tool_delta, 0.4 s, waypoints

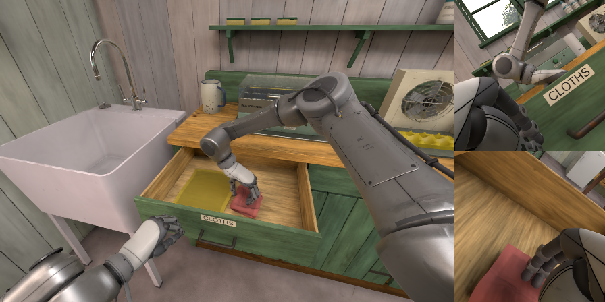R 57 517 506, -6 100 2, 94 6 -34, 40, tips 14 22 134, 25 78 136, 7 79 135, -11 79 131. L -137 480 323, 35 71 62, -34 71 -62, 0, tips 17 -44 134, 25 -55 135, 7 -54 135, -11 -55 131. Camera 1254, 0 54 84, 100 0 0

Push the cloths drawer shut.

R502506467500500499501t500500500i500500500m500500501r500500500 L500500500t501497499i499503499m500501500
